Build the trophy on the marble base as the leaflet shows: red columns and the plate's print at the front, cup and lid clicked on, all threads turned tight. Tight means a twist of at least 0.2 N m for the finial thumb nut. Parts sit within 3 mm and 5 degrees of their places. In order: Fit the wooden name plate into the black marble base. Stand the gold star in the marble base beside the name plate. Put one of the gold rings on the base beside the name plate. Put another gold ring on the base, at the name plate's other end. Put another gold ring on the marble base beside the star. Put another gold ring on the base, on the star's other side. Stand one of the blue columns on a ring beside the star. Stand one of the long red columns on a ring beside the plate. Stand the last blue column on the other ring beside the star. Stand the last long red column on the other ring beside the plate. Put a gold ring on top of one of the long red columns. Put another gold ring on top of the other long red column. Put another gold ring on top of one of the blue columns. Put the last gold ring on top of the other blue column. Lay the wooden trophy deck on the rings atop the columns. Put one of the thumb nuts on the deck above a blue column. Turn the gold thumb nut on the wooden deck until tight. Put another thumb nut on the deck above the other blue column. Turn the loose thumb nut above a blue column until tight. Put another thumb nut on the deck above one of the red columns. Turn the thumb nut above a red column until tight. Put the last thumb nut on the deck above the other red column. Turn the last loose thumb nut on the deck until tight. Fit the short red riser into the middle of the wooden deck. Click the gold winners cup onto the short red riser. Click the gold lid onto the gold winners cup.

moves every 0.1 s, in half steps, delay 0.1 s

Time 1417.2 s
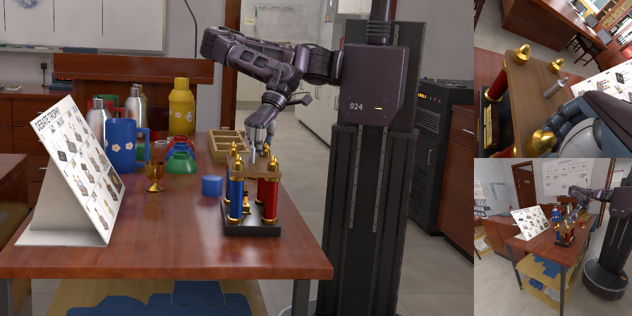C513 R517576601499600500435499424009t511524604i522550605m505540601r492536547l482535543e485515665

Rt503507498i498496498m501503502
Rt499499500i499501500m502505503r500499500
Rt500497500i500503500m502507502
Rt501496500i500505500m502508502
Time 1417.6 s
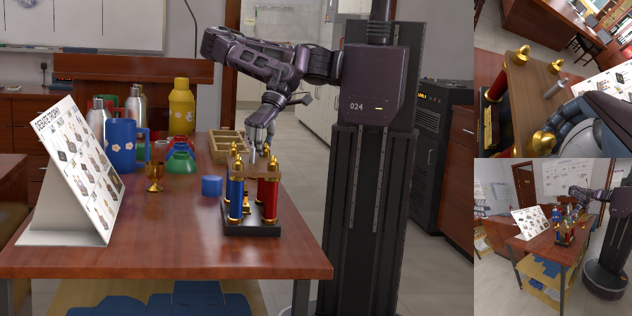C513 R517576601499600500435499424011t510522604i521551605m505541601r492536547l482535543e485515664

Rt502494500i499508500m502519502r500498502l500500502
Rt504495500m500514502r500499505l500499502
Rl501498505
R502500502500494500500t504499500m498503501r500500503l500499503
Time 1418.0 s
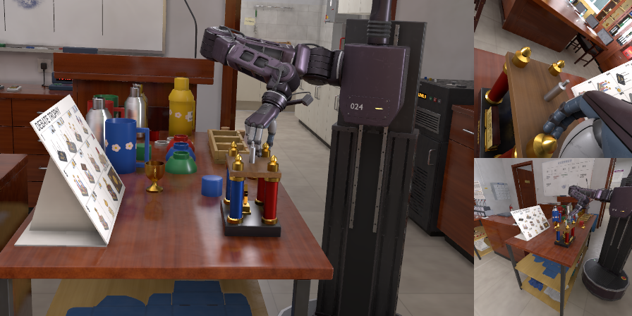C513 R517576600499600500435499424032t512514604i520559605m507559604r492534551l482534545e485515664

R502500502502468500500t501501501r500500502
R502500500502440500500t499503500r500500502l500500501
R500498502500424500500t499504500l500500501
R502498502500420500500r500500502l500500501
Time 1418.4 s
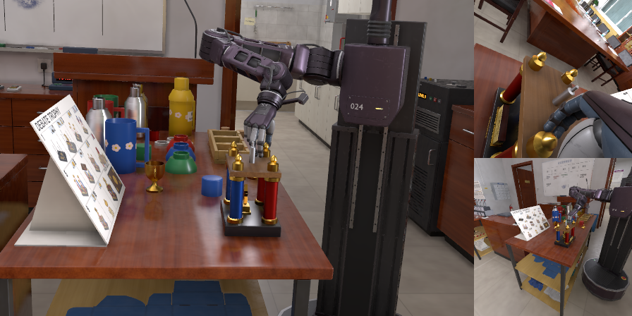C513 R517577600500600501460501408032t513516604i520560605m505560605r492534554l482533548e484517670

R502500502500420498500l500500501
R502500500500422498500l500500501
R502498500500420498500
R504498499498426500500l501500501
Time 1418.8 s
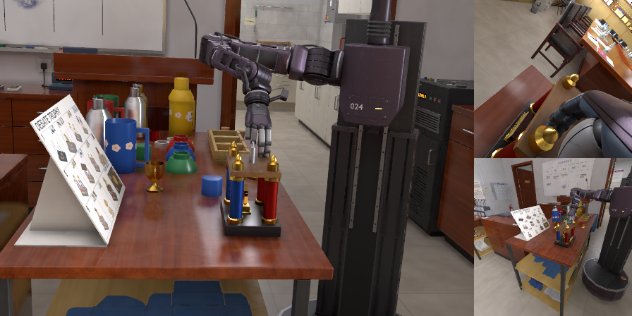C513 R517577601500600501517501401030t513518604i520560605m505560605r492534555l482533549e483520681

R511498496498454500500
R518500496500482500500
R516500499
hold
